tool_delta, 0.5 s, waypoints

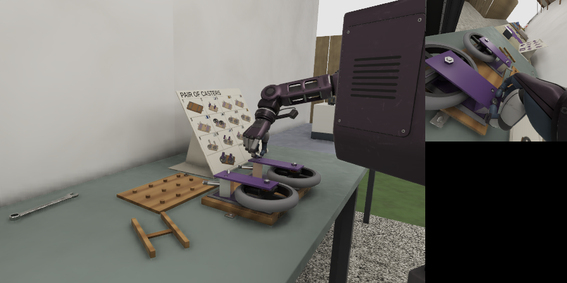R 140 231 857, 0 100 0, -62 0 -78, 10, tips 14 23 90, 15 56 92, 6 36 62, -8 33 55, -18 32 50. Base. Camera 307, 0 21 98, 100 -1 0

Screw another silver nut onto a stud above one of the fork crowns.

R501502499500500464501t500499500i500500500m500500500r500501499l501500500 B500500500
